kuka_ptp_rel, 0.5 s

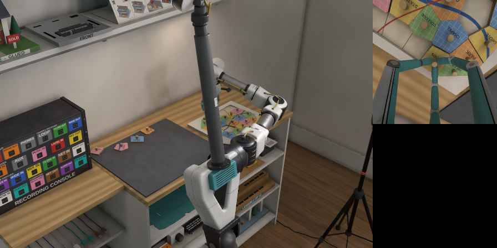R joints 100 79 -72 99 91 -103 -78, 559 -556 41, 6 1 -100, -12 99 0, 8, tips 0 -11 199, 8 5 199, -9 5 199. Torso joints 197. Base. Camera -839 1088 1332, 59 -61 -53, -72 -69 0

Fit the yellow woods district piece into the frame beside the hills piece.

PTP_REL {A1 -0.51, A2 -0.12, A3 -0.23, A4 -0.02, A5 -0.17, A6 0.13, A7 0.07}
GRIP(0.0)
